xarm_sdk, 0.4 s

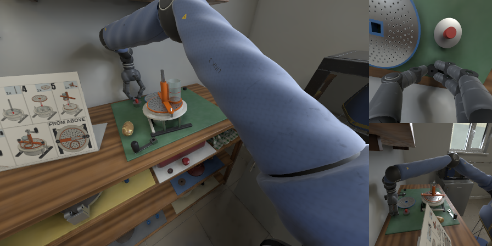R 945 149 30, 0 1 -100, -48 88 1, 13, tips 0 -18 175, 15 18 177, -15 18 177. Base. Camera 142 -18 387, 78 -16 -61, -20 -98 0
arm.set_servo_cartesian([944.7, 148.7, 30.0, 179.6, 0.2, -151.5])
arm.set_gripper_position(75)
arm.move_thumb(0.0, -17.7, 174.6)
arm.move_index(15.2, 18.2, 177.1)
arm.move_middle(-15.2, 18.3, 177.0)
base.move(0.0, 0.0, 0.0)

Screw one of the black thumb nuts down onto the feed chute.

arm.set_servo_cartesian([938.2, 136.5, 54.2, 179.8, 0.5, -146.0])
arm.set_gripper_position(0)
arm.move_thumb(0.0, 0.8, 166.4)
arm.move_index(15.2, 2.8, 171.5)
arm.move_middle(-15.2, 2.8, 171.4)
base.move(0.0, -0.1, 0.0)
